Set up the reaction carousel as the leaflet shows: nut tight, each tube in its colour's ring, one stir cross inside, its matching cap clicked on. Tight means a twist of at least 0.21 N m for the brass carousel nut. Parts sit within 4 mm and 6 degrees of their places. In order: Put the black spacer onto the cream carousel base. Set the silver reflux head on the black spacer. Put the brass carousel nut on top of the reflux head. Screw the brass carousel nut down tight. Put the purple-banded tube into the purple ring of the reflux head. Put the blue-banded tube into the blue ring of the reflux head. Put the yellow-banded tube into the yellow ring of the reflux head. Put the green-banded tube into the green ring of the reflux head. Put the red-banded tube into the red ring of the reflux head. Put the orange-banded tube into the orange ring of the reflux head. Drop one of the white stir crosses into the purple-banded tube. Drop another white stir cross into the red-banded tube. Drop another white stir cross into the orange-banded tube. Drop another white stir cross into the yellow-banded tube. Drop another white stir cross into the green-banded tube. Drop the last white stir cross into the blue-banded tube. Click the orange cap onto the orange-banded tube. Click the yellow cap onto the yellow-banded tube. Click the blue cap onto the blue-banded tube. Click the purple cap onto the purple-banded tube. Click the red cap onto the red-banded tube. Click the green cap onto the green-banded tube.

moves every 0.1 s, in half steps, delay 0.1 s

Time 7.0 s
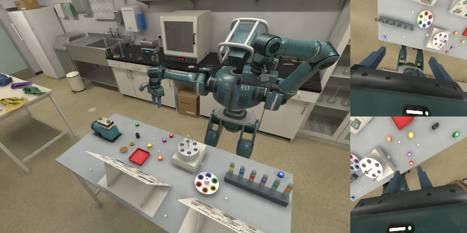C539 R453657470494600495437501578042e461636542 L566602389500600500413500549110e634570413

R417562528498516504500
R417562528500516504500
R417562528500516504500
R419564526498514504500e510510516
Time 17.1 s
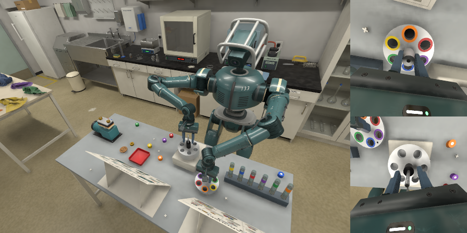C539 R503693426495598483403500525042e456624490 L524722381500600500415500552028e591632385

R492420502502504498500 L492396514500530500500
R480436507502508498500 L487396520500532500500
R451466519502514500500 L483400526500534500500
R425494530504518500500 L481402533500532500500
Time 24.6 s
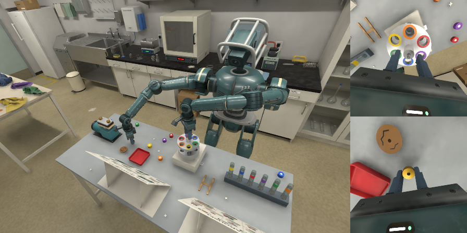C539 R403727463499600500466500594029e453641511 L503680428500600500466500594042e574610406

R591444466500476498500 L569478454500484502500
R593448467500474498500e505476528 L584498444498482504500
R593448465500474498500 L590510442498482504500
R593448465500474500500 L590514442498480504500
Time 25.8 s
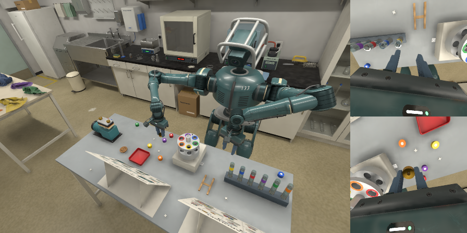C539 R463691441500600500420500561027e454628516 L555681392492599494432499573042e629599384

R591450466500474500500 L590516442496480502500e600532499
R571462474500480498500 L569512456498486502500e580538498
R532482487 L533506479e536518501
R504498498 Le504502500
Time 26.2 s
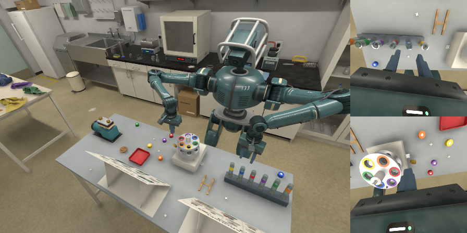C539 R483680434500600500410500544000e455621504 L574684380490599490422499563042e651605383

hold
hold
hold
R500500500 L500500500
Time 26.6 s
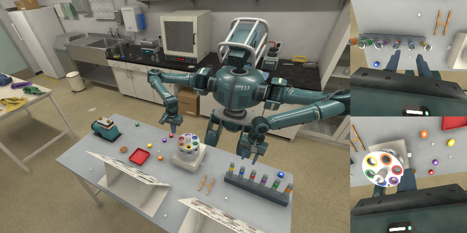C539 R483680434500600500410500545000e455621504 L574684380491599490423499563042e650605383

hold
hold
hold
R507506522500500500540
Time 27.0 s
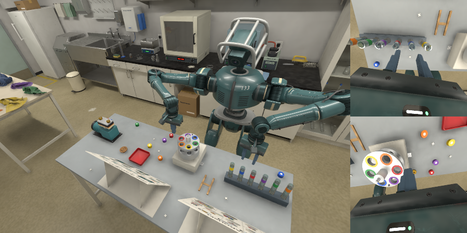C539 R483680434500600500410500545000e455621504 L574684380491599490423500563042e650605383

R517512548500498500540
R522520565500494500540
R526528571500490500535
R524532563500480500500
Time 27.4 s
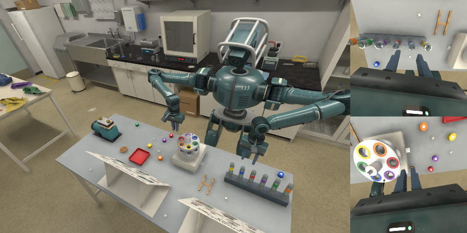C539 R486683443500600500410500543017e454624512 L574684380491599490423499563042e650605383

R521534553500470500500
R517538544502466500500
R515544540502464500500
R513548534500464500500
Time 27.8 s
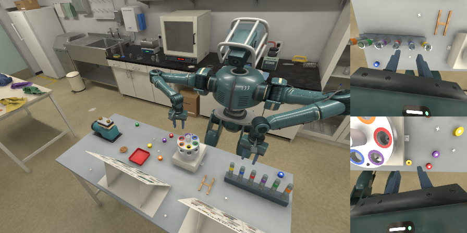C539 R491692456500600500402500521043e455631523 L574684380491599490423499563042e650605383

R509552530500466500500
R507554524500466500500
R507556520500466500500
R506558514500466500500e500506498
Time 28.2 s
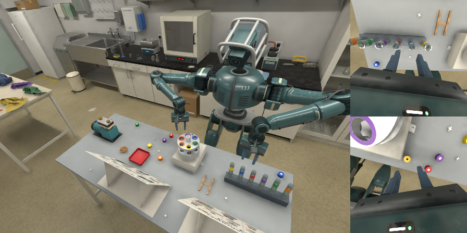C539 R493704462500600500400500494043e455635527 L574684380491599490423499563042e650605383

R504562510500468500500
R502572506500478500500
R502580504500488500500
R500568502e497524478
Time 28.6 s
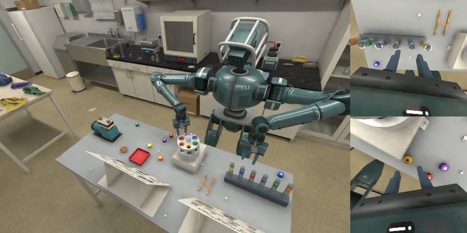C539 R493717464500600500403500475043e455637524 L574684380491599490423499563042e650605383

R500550500e498522484
R500526500
hold
hold
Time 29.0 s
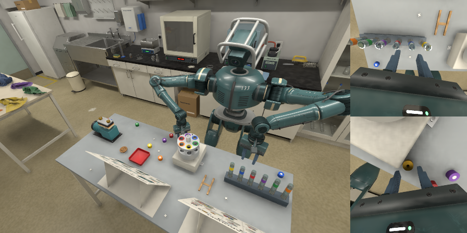C539 R494728464500600500404500473043e454641520 L574684380491599490423500563042e650605383

hold
R502516494
R504532490
R504536492
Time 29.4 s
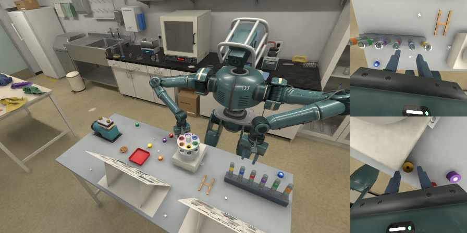C539 R494731464500600500404500473043e454641519 L574684380491599490423500563042e650605383

R500530496
R500518500
hold
hold
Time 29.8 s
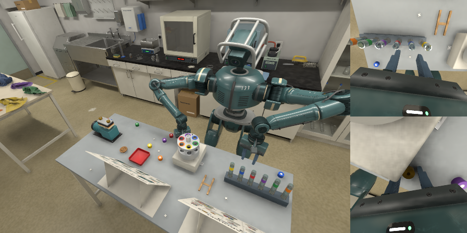C539 R494736463500600500404500473043e454643514 L574684380491599490423500563042e650605383

hold
R500500500502500500460 L500500500500500500494
R500500500502500500460
R500500498500500500462
hold
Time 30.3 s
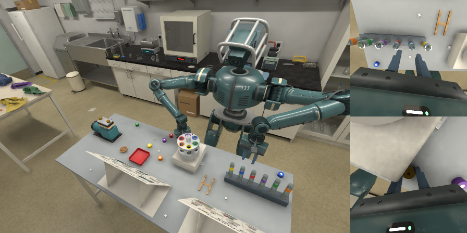C539 R494736463500600500404500473030e453643514 L574684380491599490423500563036e650605383

R500500500
hold
R500486500 L508502494500498500500
R500460500 L524504485500494500500e532524499
R500432498 L543508473498490502500e552538501
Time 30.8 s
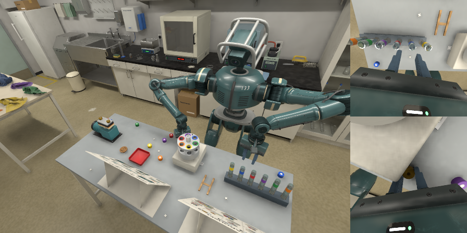C539 R494734463500600500404500473029e454642516 L575684379491599490422500562036e653607383

R502410498 L559514464496488502500e564538510
R504400494500506500500 L563520460496486502500e566544514
R508404490500518500500 L561528462498486502500e560546516
R512410484502528500500 L549532469498488500500e546538513
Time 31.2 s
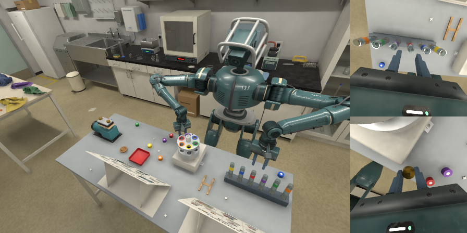C539 R495716462500600500403500475029e454637522 L586687372491599487417500556036e664614385

R515414478502534500500 L528532483498490500500e524534505
R519418473500536500500 L512522492498494500500e510526500
R523422467500536500500 L504510498
R525422465500536500500
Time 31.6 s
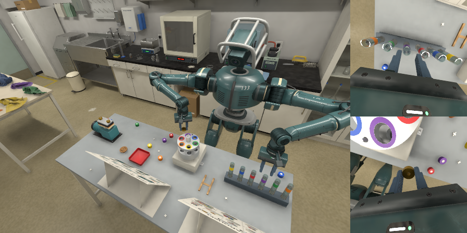C539 R498697458500600500400500499029e454632518 L593693367491599485413500550036e671622387

R525422465500538500500e501454452 L500500500
R525422465500538498500e507450454
R525422465500536498500
R525422465500534500500
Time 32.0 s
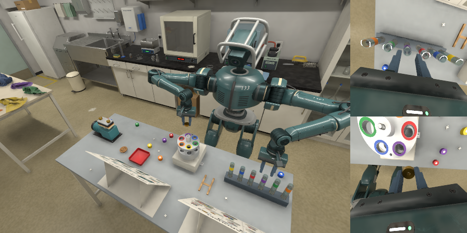C539 R503680450500600500404500527029e454622507 L593693367491598485413500550036e671622387

R525420465500532500500
R527416463500524500500
R527412461e525444457
R525422465e525450465
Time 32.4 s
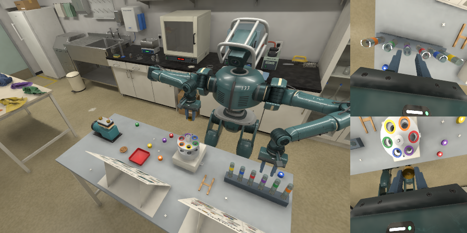C539 R509662443500600500412500548029e458612497 L593693367491598485413500550036e671622387

R521440475
R505470476498498500500
R485506474498492500500
R469540467500486500500
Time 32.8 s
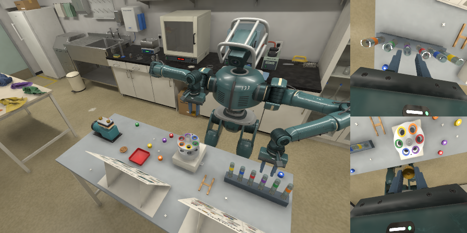C539 R513649436500600500412500548029e462604491 L593693367491598485413500550036e671622387

R463564463500482500500
R465578467500478500500e488536490
R475586475500478500500
R484576486500482502500
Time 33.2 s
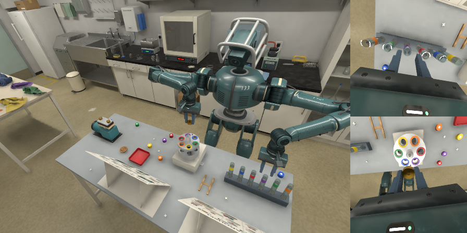C539 R506661429500600501407500536029e460611488 L593693367491598485413500550036e671622387

R492560494500486502500
R498536498498490500500
R500514500
hold
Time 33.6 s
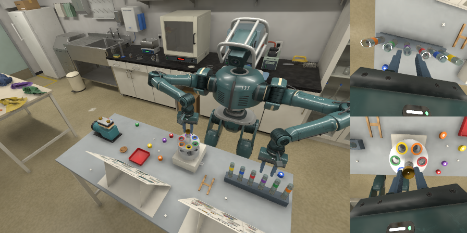C539 R504675427500600500403500525029e458618487 L593693367491598485413500550036e671622387

hold
R500512500
R498524500
R498524500
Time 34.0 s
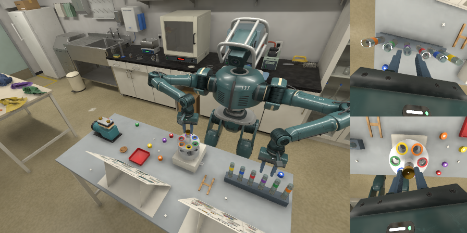C539 R504676427500600500403500525029e458618487 L593693367491598485413500550036e671622387

R500516500
R500512500
R500512500
hold
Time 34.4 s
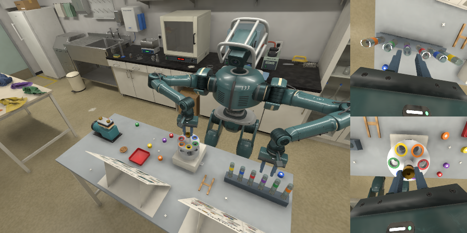C539 R504680426500600500403500525029e458620486 L593693367491598485413500550036e671622387

hold
hold
R500504500
R500510500
hold
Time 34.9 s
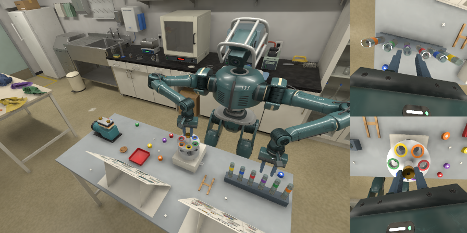C539 R504681426500600500403500525029e458620486 L593693367491598485413500550036e671622387

hold
hold
R500506500500506500500
R500506500500542500500e502492500
R500506500500582500500
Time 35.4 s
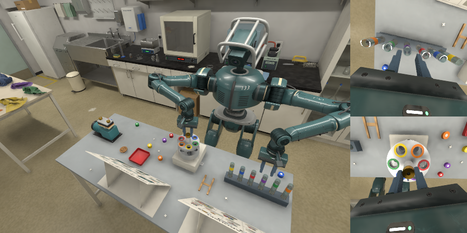C539 R504681426500600500407500538029e458620486 L593693367491598485413500550036e671622387

R500506500500600500500
R500506500500604500500e502490500
R500506500500604500500
R500506500498604500500
